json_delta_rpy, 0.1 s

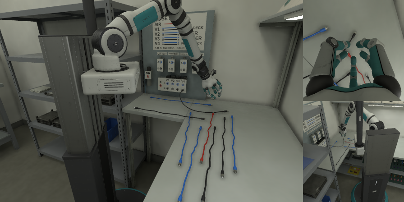R 672 350 141, 56 7 -83, -18 -96 -21, 38, tips 0 -27 146, 25 -8 146, 15 22 146, -16 22 146, -25 -8 146. Base. Camera 224 -713 530, 1 93 -37, 100 -2 -2

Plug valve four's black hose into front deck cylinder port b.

{"arm": {"position": {"x": 1.4, "y": -0.6, "z": -3.6}, "rotation": {"roll": -0.6, "pitch": -0.7, "yaw": -0.6}, "grip": 0.20, "thumb": {"thumb_x": 0.0, "thumb_y": 3.6, "thumb_z": -1.3}, "index": {"index_x": -4.9, "index_y": 1.3, "index_z": -2.2}, "middle": {"middle_x": -2.6, "middle_y": -4.5, "middle_z": -2.2}, "ring": {"ring_x": 2.7, "ring_y": -4.6, "ring_z": -2.5}, "little": {"little_x": 5.0, "little_y": 1.3, "little_z": -2.2}}}
